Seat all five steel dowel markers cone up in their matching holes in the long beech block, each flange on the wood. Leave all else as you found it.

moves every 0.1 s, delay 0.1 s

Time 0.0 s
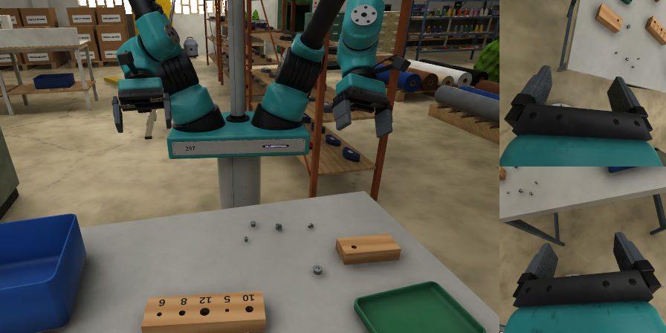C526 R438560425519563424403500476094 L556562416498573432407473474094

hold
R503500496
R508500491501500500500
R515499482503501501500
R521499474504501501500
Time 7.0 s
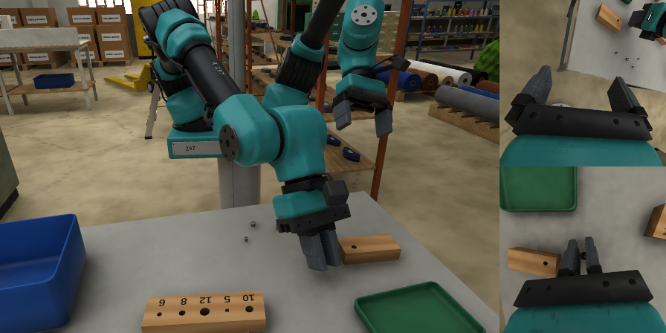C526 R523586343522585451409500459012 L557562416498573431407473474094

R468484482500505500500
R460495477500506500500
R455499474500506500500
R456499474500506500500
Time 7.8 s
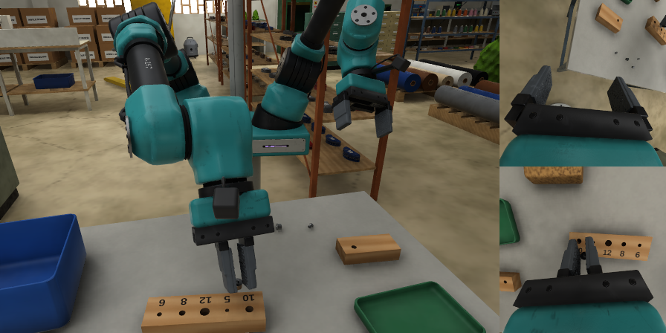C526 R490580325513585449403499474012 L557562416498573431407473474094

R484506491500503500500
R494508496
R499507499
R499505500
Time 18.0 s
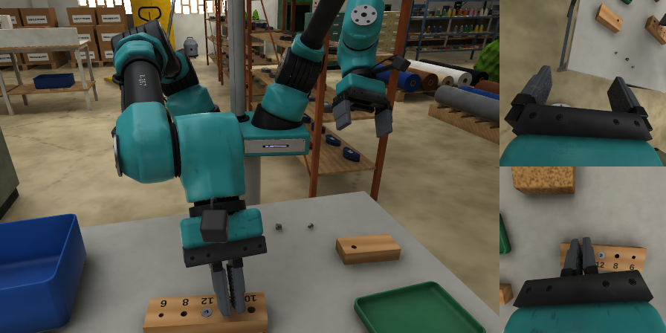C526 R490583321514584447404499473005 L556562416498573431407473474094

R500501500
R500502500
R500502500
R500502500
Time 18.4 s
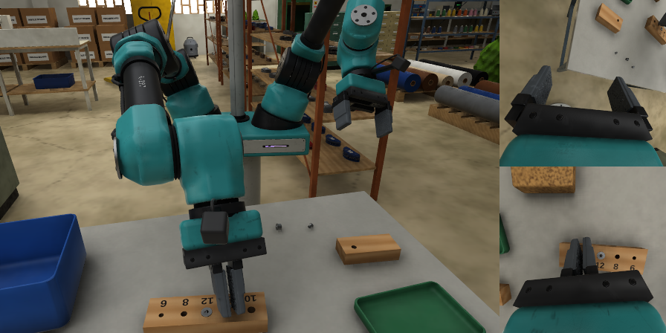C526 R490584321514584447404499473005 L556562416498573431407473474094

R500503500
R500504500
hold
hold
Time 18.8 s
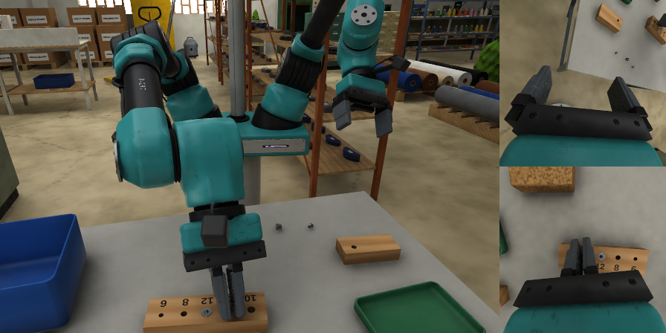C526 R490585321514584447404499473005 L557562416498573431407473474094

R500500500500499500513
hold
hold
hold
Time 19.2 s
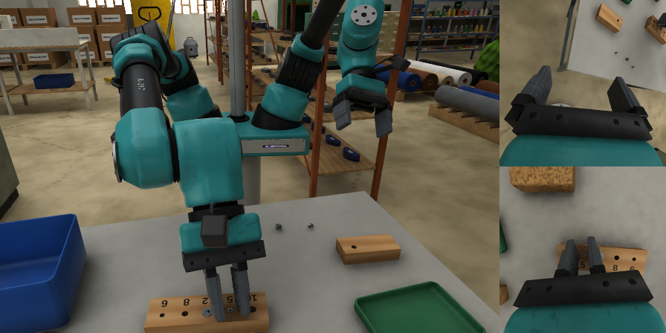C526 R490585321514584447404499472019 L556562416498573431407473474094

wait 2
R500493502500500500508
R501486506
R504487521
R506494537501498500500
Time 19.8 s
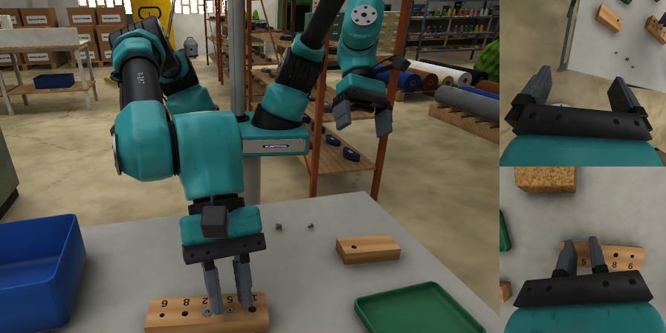C526 R490581322515583447404499472027 L556562416498573431407473474094

R507496547501497500500
R508499552501497500500
R509500554
R508501552501498500500
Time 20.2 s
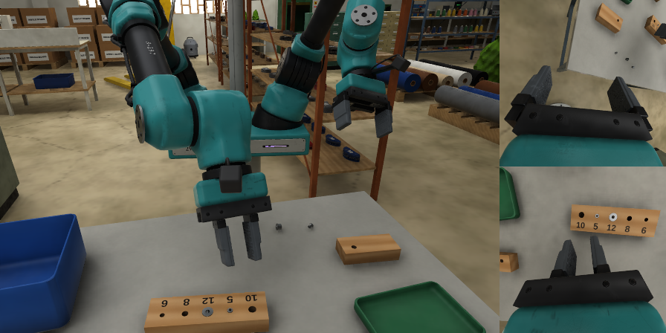C526 R493580341516584448405499469026 L557562416498573432407473474094

R509500553501497500500
R508501551502497500500
R507505543
R506509534501498501500
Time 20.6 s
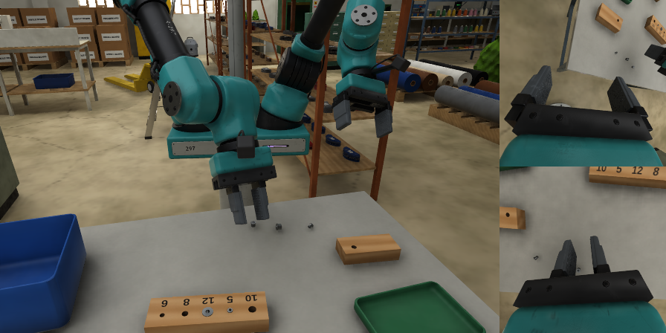C526 R497580364518584449406500465026 L556562416498573432407473474094

R503512519
R501512506
R500510500
R500507500
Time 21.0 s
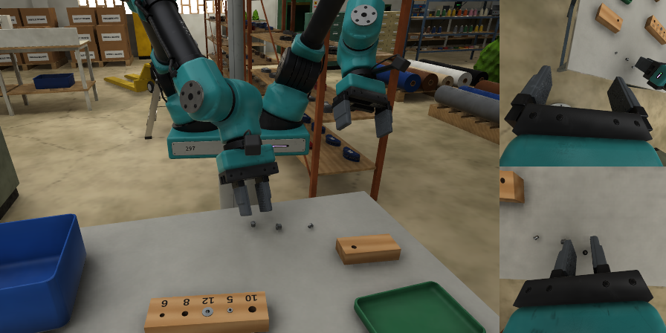C526 R498584373519584450407499464026 L556562416498573432407473474094

hold
hold
hold
hold
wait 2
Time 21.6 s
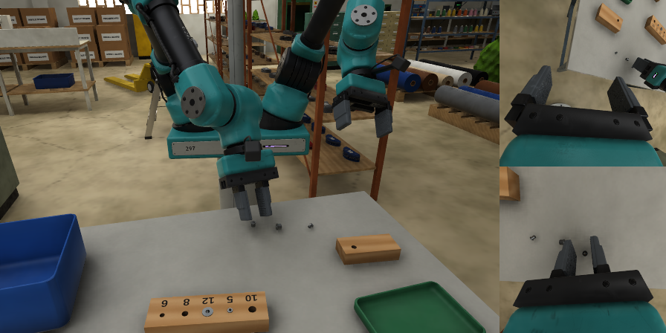C526 R499586373519585450407499464026 L557562416498573431407473474094

hold
R500505500500500500493
R500508500500500499491
R500508500
R500505500
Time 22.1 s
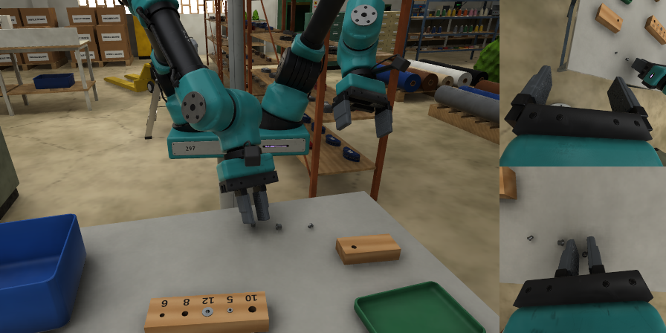C526 R498588373519585450407500464017 L556562416498573431407473474094

hold
hold
R500500500500500500482
hold
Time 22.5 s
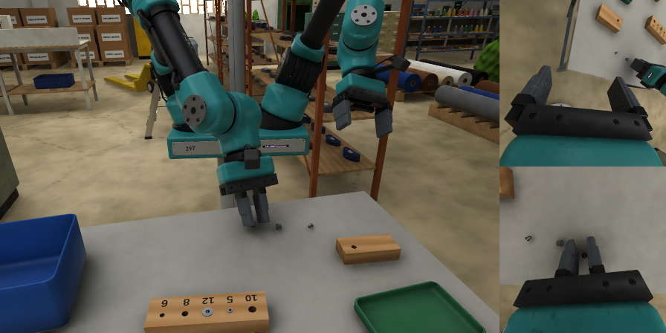C526 R499589373519584450407500464013 L556562416498573431407473474094

hold
hold
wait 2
R499492497
R497485493
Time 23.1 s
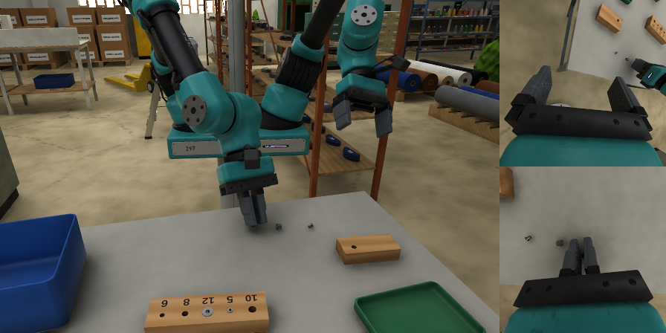C526 R499589373519584450407500464008 L557562416498573431407473474094

R491485478500503500500
R484490463500506500500
R480494453500507500500
R479494450499507500500
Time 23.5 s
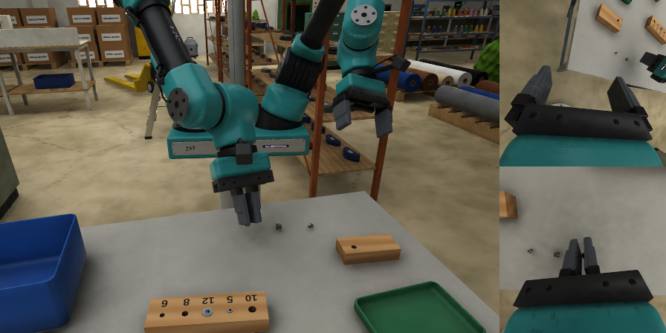C526 R495584364517585450405500468008 L557562416498573431407473474094

R479496450499507500500
R478495448499507500500
R478496448500507500500
R479495449500507500500
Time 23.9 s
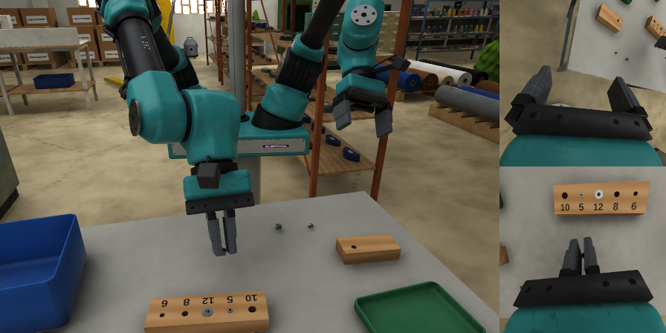C526 R485581342511585448402500478008 L556562416498573431407473474094

R481497456499507500500
R485499464499506500500
R490504476
R495508488
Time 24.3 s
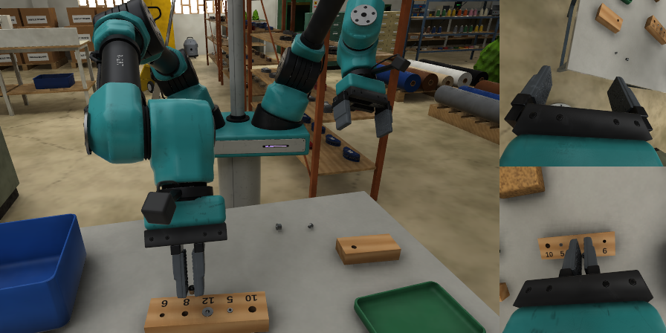C526 R477580322507585448401500488008 L556562416498573431407473474094

R499507496499501500500
R500506499
hold
hold
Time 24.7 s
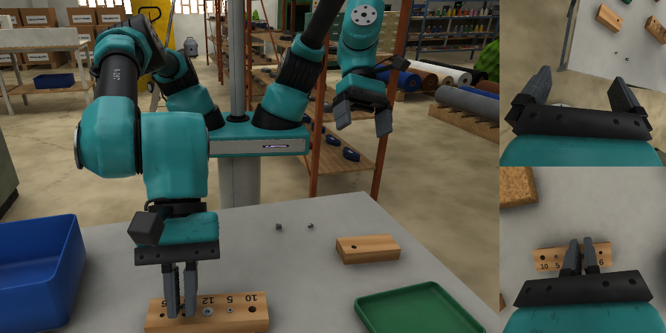C526 R476583319506584447401500489008 L557562416498573431407473474094

hold
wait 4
R500500501500501500500
R500501501
R500501500500501500500
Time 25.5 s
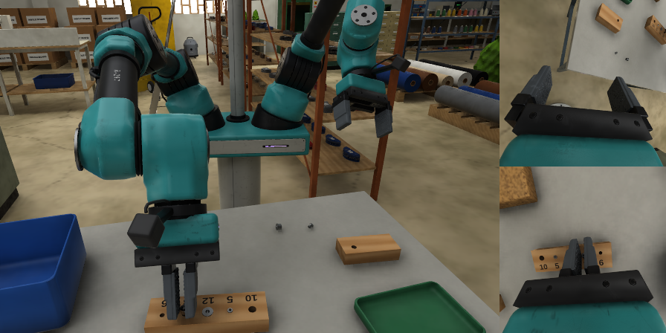C526 R476583319506584447401500490008 L557562416498573431407473474094

R500502500
R500502500
R500502500
R500502500
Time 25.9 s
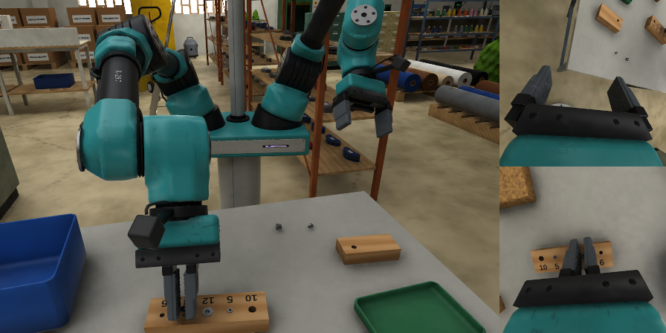C526 R476584320505584447400500491008 L556562416498573431407473474094

hold
R500502500
R500502500
hold
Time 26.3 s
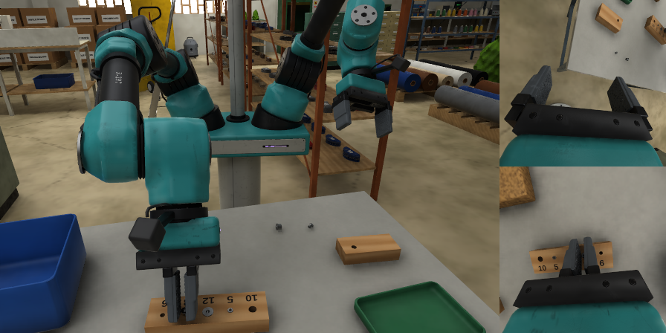C526 R476584320505584447400500491008 L557562416498573431407473474094

hold
R500500500500500500510
hold
hold
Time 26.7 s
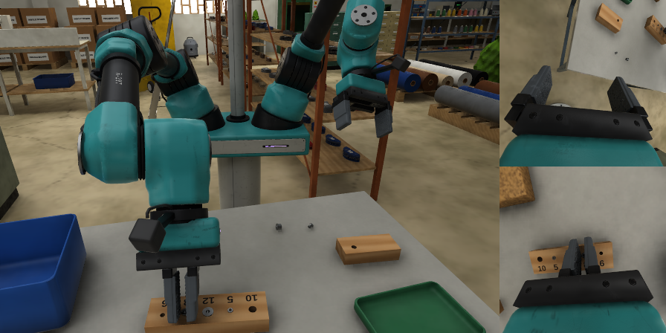C526 R476585320505584447400500491010 L557562416498573431407473474094

hold
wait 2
R501493501500501500510
R502487504501503500500
R508488515504512500500
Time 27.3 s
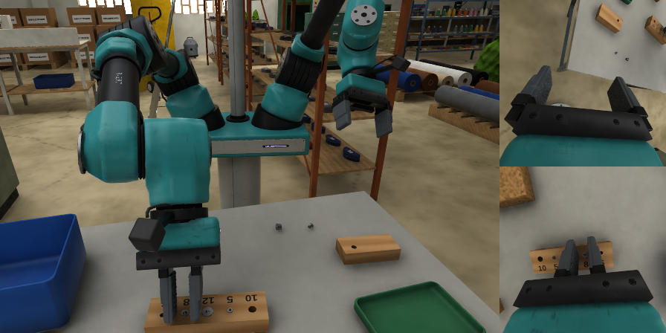C526 R476584320505584447400500491022 L556562416498573432407473474094

R514494526507521500500
R519497535510527499500
R521500541511532498500
R523502545511534496500
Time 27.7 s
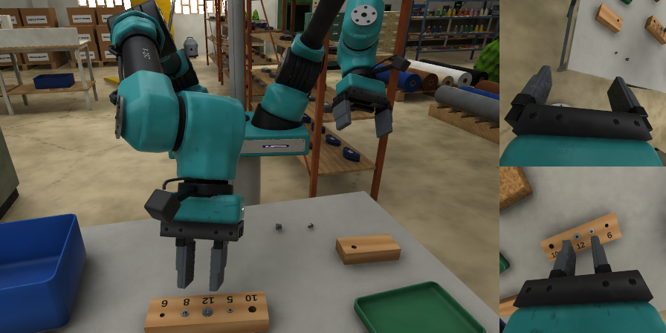C526 R481580330492589456402501519028 L557562416498573432407473474094

R524502547511536495500
R524502548511536493500
R526502550510536492500
R524502548509535491500
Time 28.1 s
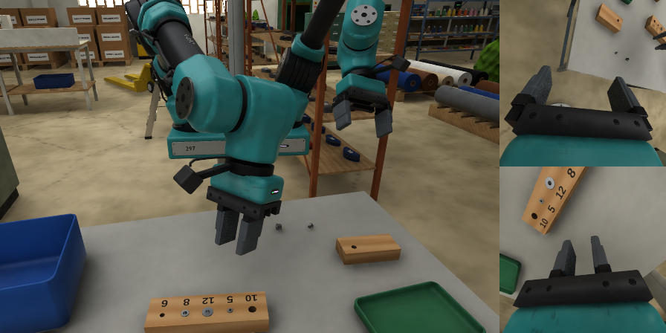C526 R492581350482596477425502566028 L557562416498573432407473474094

R524504546508533491500
R520506539505528492500
R515509528503520493500
R507511515502511496500
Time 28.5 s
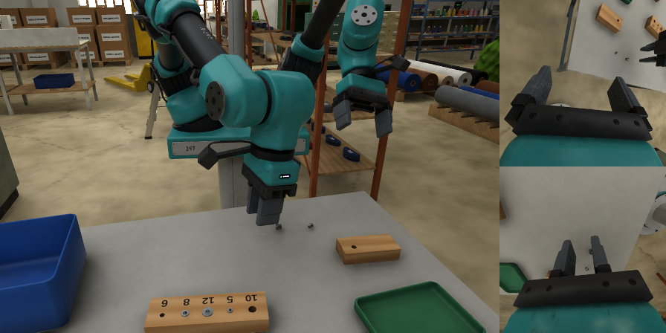C526 R502582370488599494465501594028 L557562416498573432407473474094

R503512506
R500509501501501499500
R500506500
R500503500500500500500
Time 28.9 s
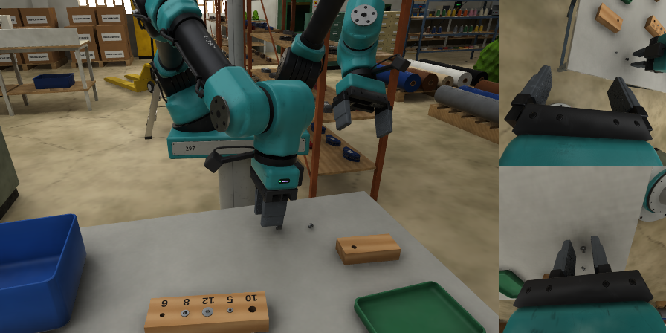C526 R503587374491600497474500597028 L557562416498573431407473474094

hold
hold
hold
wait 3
R500505499500500500497
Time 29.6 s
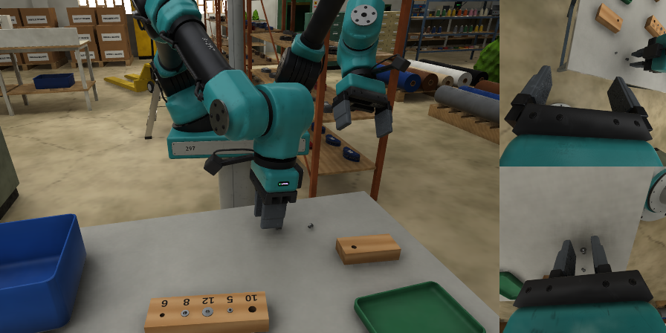C526 R503588374491600497474500597028 L556562416498573431407473474094

R501510498
R501510499500500500497
R500507500
R500504500
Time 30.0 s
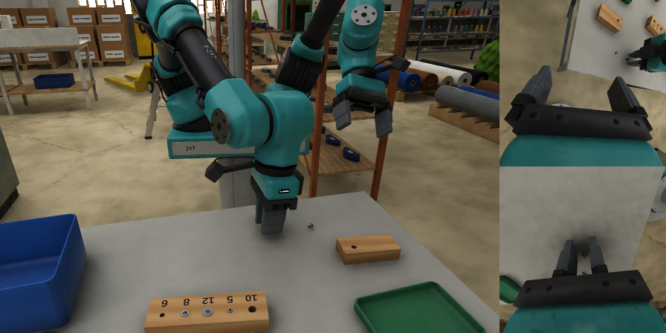C526 R504591373491600497474501597022 L556562416498573431407473474094

hold
R501500500500500500497
hold
R500500500500500500497
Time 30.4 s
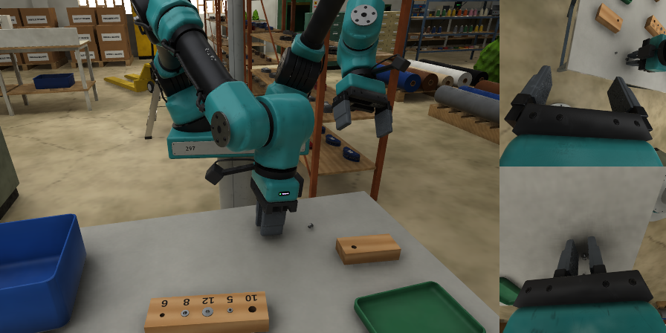C526 R504592373491600497474500597019 L556562416498573431407473474094

hold
R500500500500500500497
hold
R500500500500500500497
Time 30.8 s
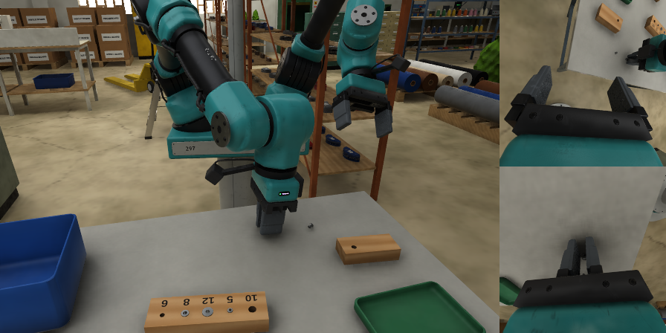C526 R504592373491600497474500597013 L556562416498573431407473474094

hold
R500500500500500500497
hold
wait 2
R500492499500499501500
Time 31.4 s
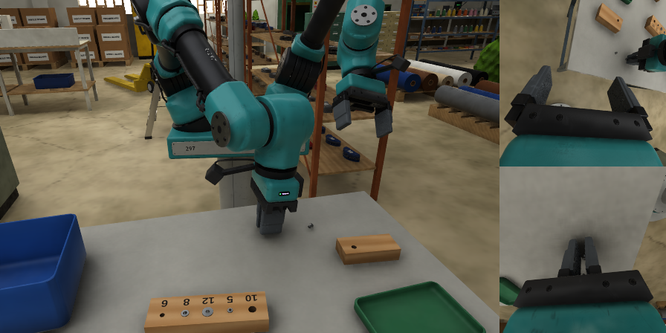C526 R504592373491600497474500597011 L556562416498573431407473474094

R500486497499496503500
R500487493497489507500
R501491489495482512500
R502494487493478515500
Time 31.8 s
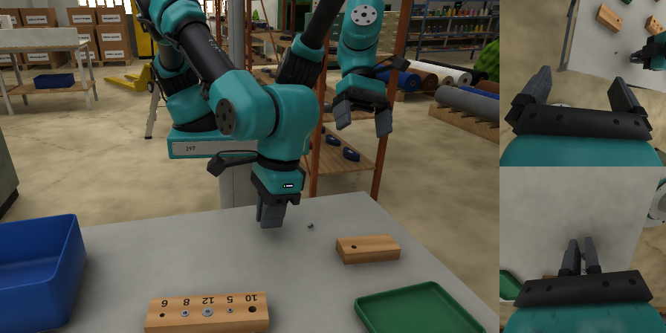C526 R504588372488599495470501595011 L556562416498573431407473474094

R502496486492477515500
R502496485490477515500
R503496486489478514500
R503498488488478512500
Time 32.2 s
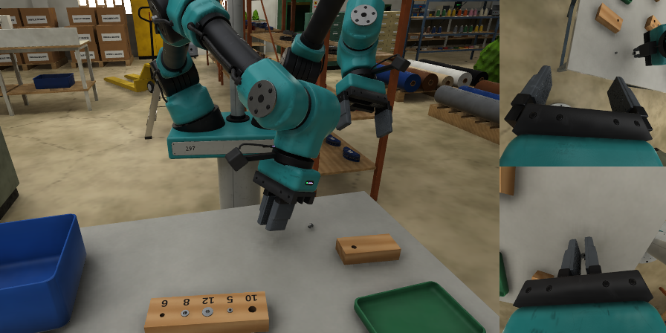C526 R505585365470592475437500578011 L556562416498573432407473474094

R503498489488478511500
R503497489488480509500
R503497489487480508500
R502497490487481507500
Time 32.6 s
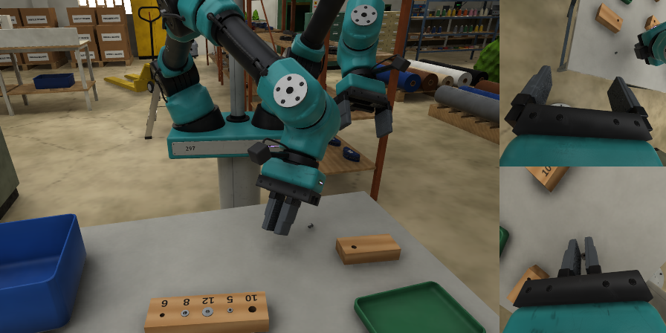C526 R506584360468580449416500554011 L557562416498573432407473474094

R502498491487481505500
R502498492487482504500
R503498492487482504500
R502499492487483503500
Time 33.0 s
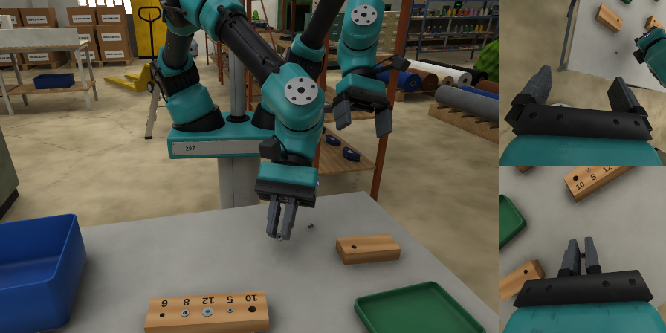C526 R507583356479565427404500527011 L556562416498573431407473474094

R501500493488484502500
R501502494490486501500
R501504496492489500500
R501508498495493500500
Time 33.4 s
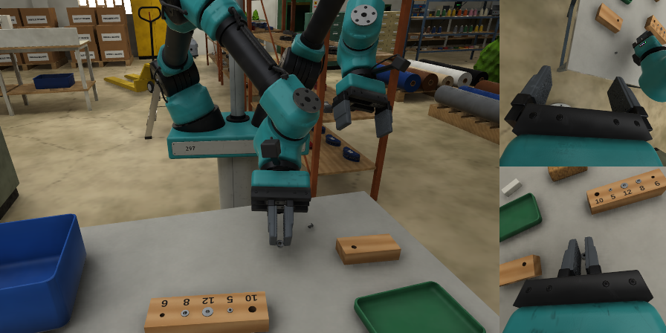C526 R508583352497551414400499503011 L556562416498573431407473474094

R501510499
R500509500499500500500
R499506500
R500504501
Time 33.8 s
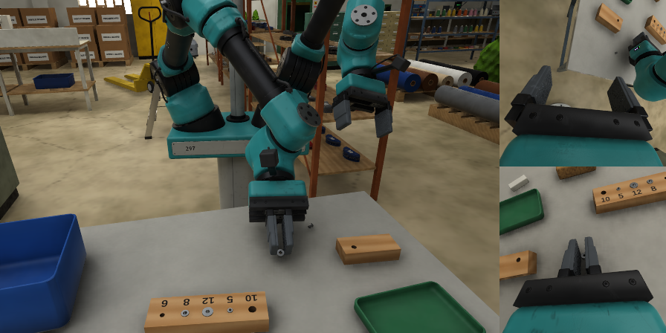C526 R508587352503546411400500496011 L557562416498573431407473474094

R500502501
R500502502
hold
R500502501
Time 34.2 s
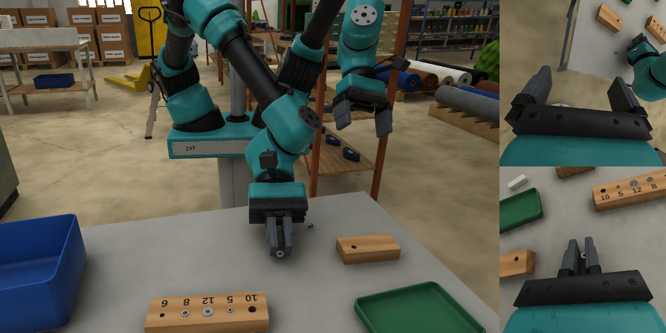C526 R508587352503546411400500497011 L556562416498573431407473474094

R500502501
hold
R500501501
hold
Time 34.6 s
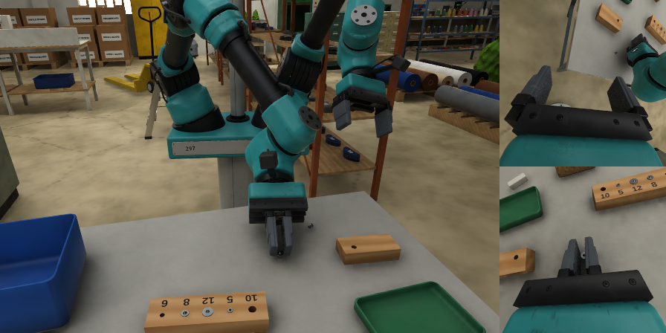C526 R508588353503546411400500497011 L556562416498573431407473474094

hold
hold
R500500500501500500518
hold
R500500500500500500500
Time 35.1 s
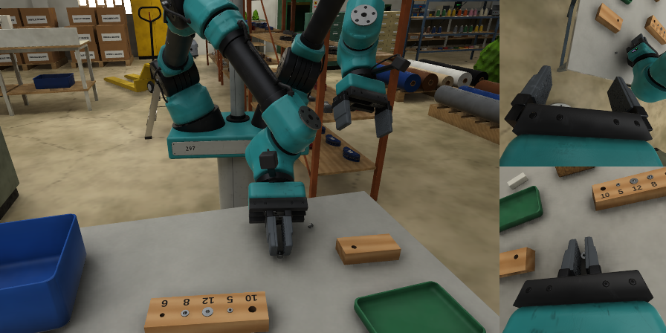C526 R508588353503546411400500497012 L556562416498573431407473474094

hold
hold
hold
R500494499501500500500
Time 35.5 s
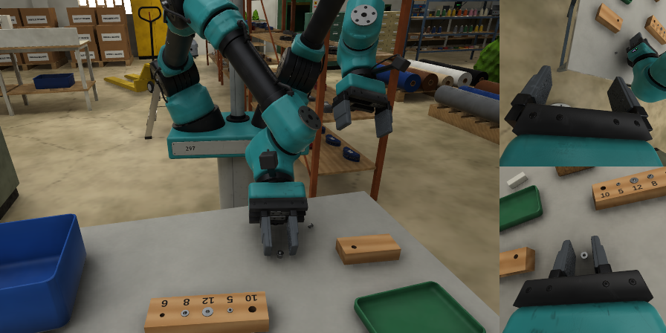C526 R508588353503546411400500497029 L557562416498573431407473474094

R500489499503499500500
R499492499508498501500
R500498499513496501500
R500501499514495500500
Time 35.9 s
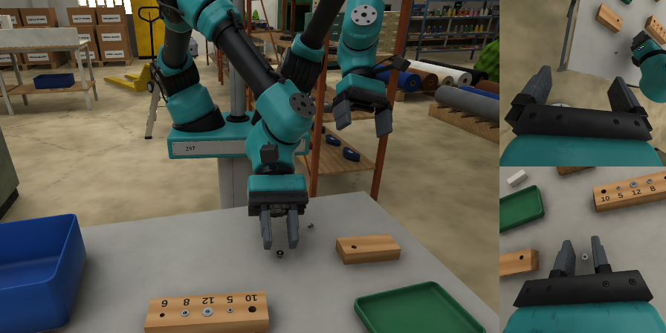C526 R508585353504552414400499495029 L556562416498573431407473474094

R500501498514495501500
R501502498515495501500
R501501498515494501500
R501501498514494501500
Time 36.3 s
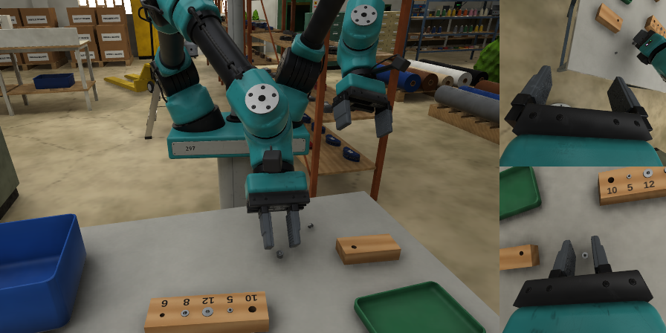C526 R508585352508571430401499487029 L557562416498573431407473474094

R501502498512495501500
R500503499511496501500
R500502500508497501500
R500501500505498501500
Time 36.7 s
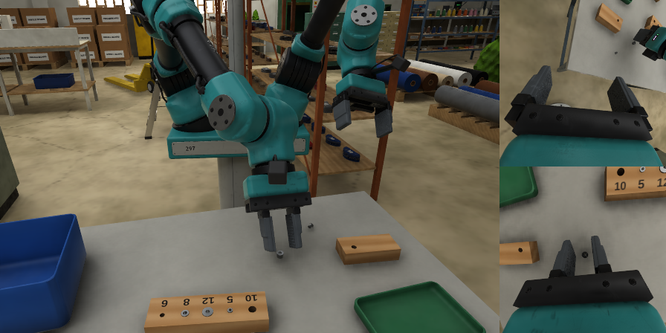C526 R508586352510581443402499481029 L556562416498573431407473474094

hold
R500500500501499500500
hold
hold
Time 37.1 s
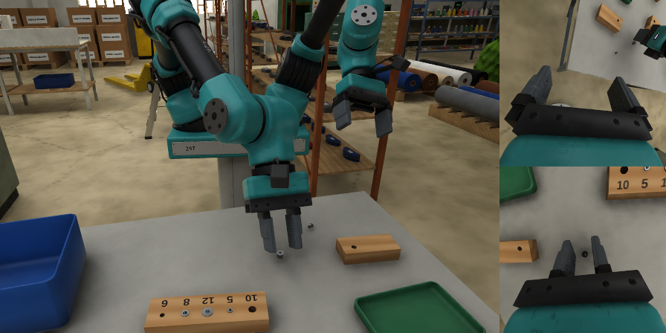C526 R508586352511584447402499479029 L556562416498573431407473474094

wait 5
R500505500501501500493
R500509501501501500491
R500508501500500500500
R500505500
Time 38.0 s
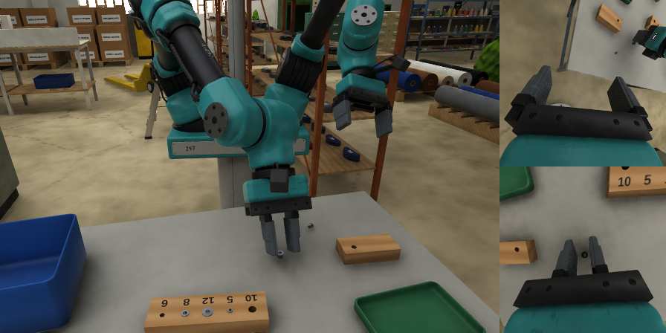C526 R508587352510585448402500480023 L557562416498573432407473474094

R500503500
hold
hold
R500500500500500500480
hold
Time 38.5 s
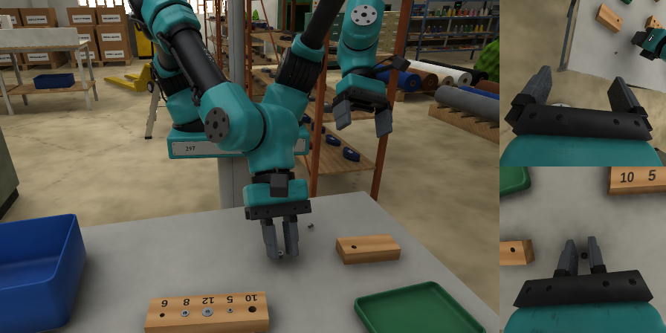C526 R508589352511585448402500479020 L556562416498573431407473474094

hold
hold
hold
hold
